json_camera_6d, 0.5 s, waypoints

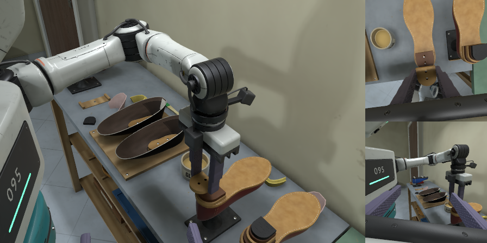R -52 155 400, -23 -55 80, 96 0 28, 128. L 49 127 683, 0 77 64, 60 51 -62, 48. Camera 1522, 4 -79 -61
{"right": {"position": [-0.052, 0.155, 0.400], "rotation": [0.152, -0.838, -0.524, 0.960, 0.000, 0.279], "gripper": 0.128}, "left": {"position": [0.049, 0.127, 0.683], "rotation": [0.802, -0.382, 0.459, 0.597, 0.508, -0.621], "gripper": 0.048}}

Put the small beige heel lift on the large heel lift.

{"right": {"position": [-0.052, 0.155, 0.400], "rotation": [0.152, -0.838, -0.524, 0.960, 0.000, 0.279], "gripper": 0.128}, "left": {"position": [0.074, 0.125, 0.708], "rotation": [0.804, -0.381, 0.456, 0.594, 0.507, -0.624], "gripper": 0.038}}
